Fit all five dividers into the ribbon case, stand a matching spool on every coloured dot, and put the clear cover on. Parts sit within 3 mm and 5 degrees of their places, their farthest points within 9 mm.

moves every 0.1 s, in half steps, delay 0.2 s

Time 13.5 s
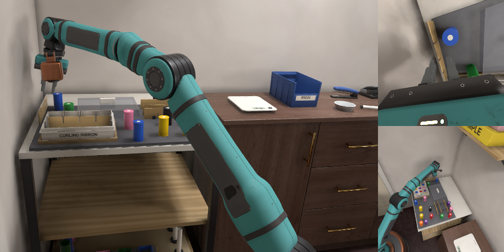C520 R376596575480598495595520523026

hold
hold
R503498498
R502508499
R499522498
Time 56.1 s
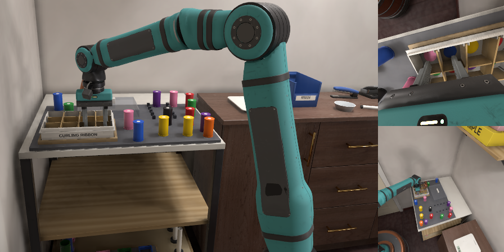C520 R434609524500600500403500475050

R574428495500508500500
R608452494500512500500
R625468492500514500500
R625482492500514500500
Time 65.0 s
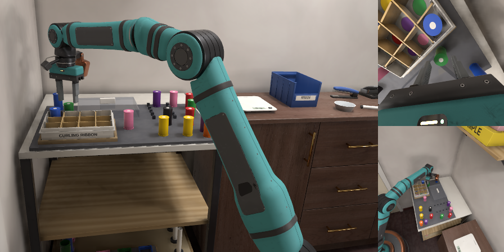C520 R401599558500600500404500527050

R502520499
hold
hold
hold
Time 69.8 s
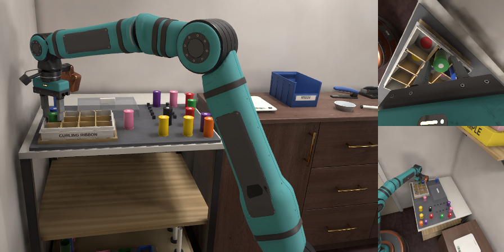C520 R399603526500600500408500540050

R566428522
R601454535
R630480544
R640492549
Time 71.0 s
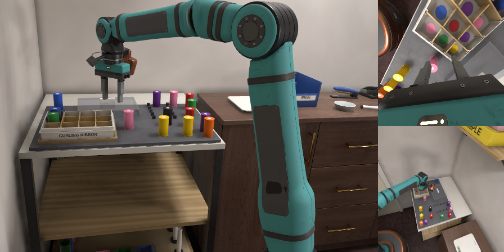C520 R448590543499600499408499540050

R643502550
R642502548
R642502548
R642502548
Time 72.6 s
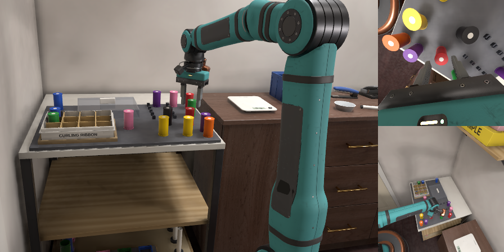C520 R513597564500600500408500540050

R499498498
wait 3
R499508498
R499518498
R501528497
R501532497
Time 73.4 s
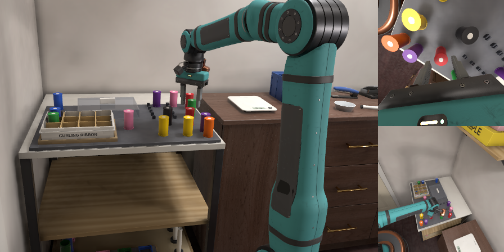C520 R512598564500600500408500540050

R501528497
R502520499
R502512499
hold
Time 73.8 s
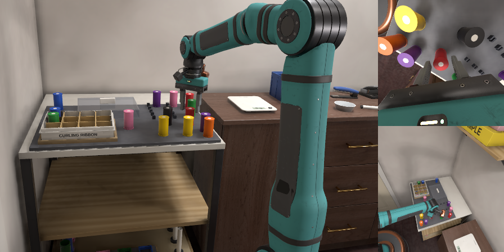C520 R512603564500600500408500540050

hold
hold
hold
R501498497502498499478
hold
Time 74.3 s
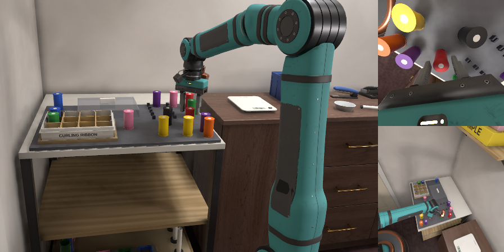C520 R513605564500600500408500540050

hold
R500496500500500500500
R500486500
R500468500
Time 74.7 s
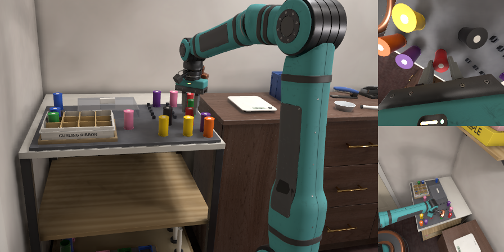C520 R512605564500600500408500539034

R495444496
R486420490
R464412479
R435416465
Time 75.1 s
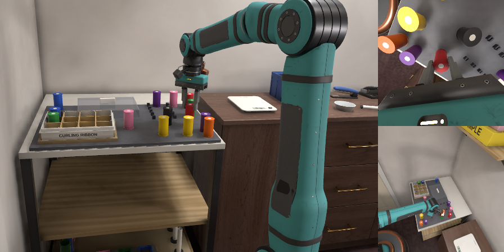C520 R512599564500600500408500539034

R407432452
R389452445
R379470440
R377484437
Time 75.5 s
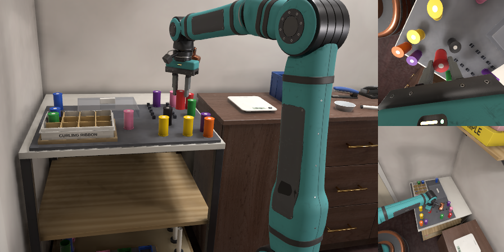C520 R503587560500600500408500539034

R375492438
R375498438
R374500436
R374502436
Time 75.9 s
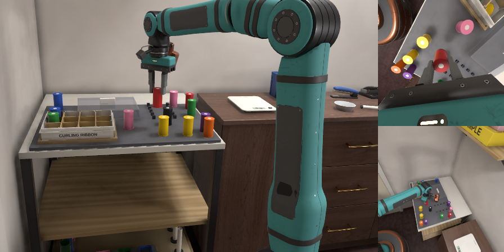C520 R480584549501600500408500539034

R375500435
R377502437
R377500437
R377500437
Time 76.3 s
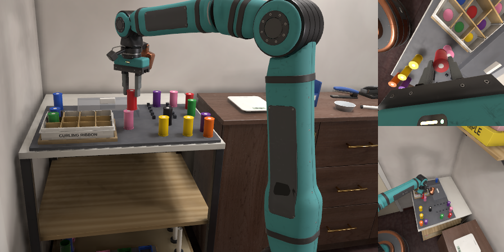C520 R459584540501600500408500539034

R375500438
R376500440
R378502438
R378500438
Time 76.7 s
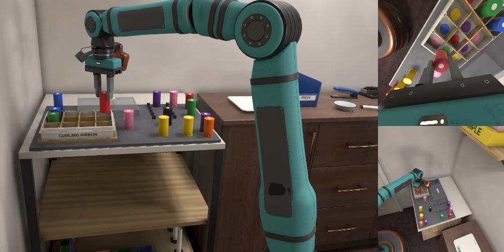C520 R438585530501600500408500539034

R380500439
R386502443
R400510450
R418518459
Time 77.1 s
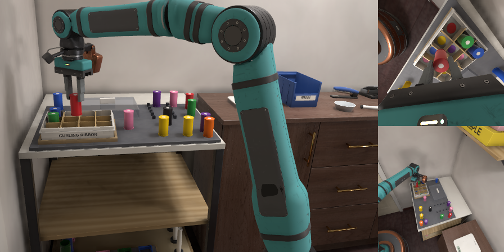C520 R417585520501600500408500539034

R442524469
R465526481
R485522489
hold
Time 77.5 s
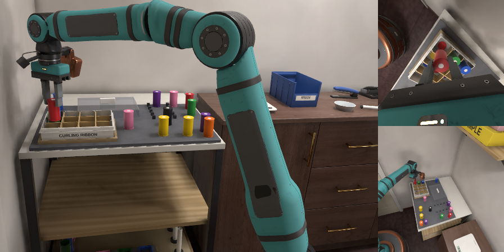C520 R403589514500600500408500539034

R501504497
hold
hold
hold
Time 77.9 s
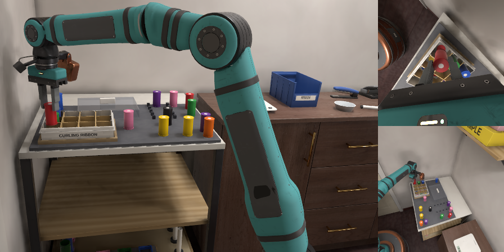C520 R402591513500600500408500539034

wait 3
R504496499
hold
hold
R503496501
hold
hold
R502508499
R502520499
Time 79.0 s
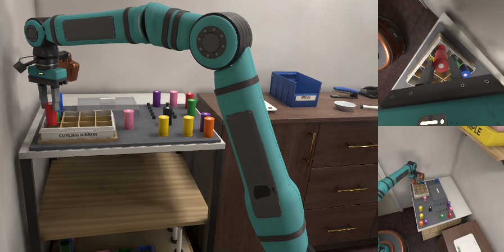C520 R402591513500600500408500539034

R502534499
R503544501
R504546499
R504544499
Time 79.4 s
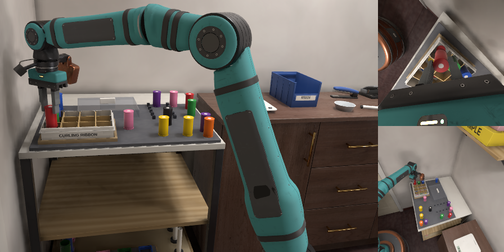C520 R402594513500600500408500539034

R502534499
R502524499
R502512499
hold
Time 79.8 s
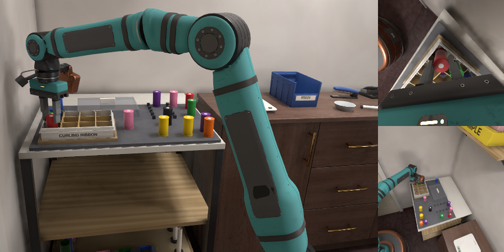C520 R402602513500600500408500539034

hold
R502498499500500500516
hold
hold
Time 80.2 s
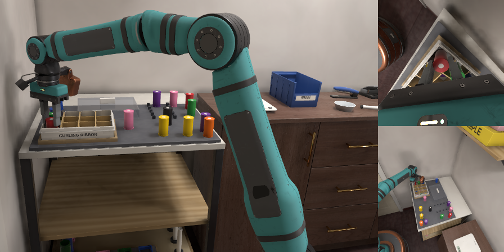C520 R402604513500600500408500539034

hold
R503492501
R503476501
R506456501
R515434507
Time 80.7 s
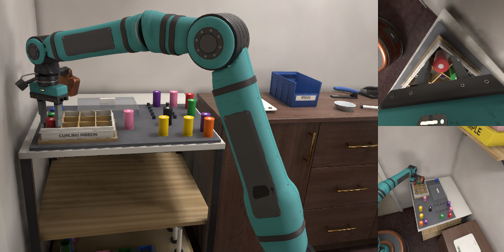C520 R402604513500600500408500539050

R530424516
R561438536
R591460554
R610482568
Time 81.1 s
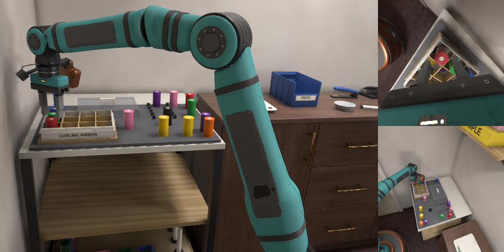C520 R404595514500600500408500539050

R617494572
R617498572
R620500573
R620500573
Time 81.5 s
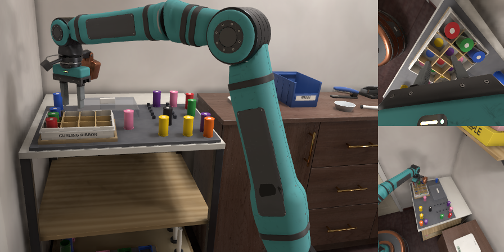C520 R419591524500600500408500539050

R620500573
R614502570
R606506563
R588514554
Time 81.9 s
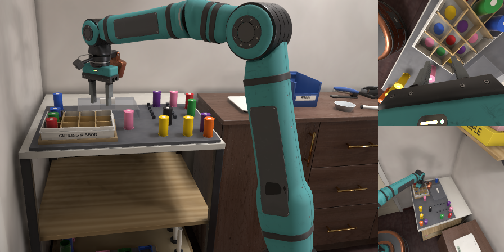C520 R439591536500600500408500539050

R570522542
R545526527
R529524514
R513516505
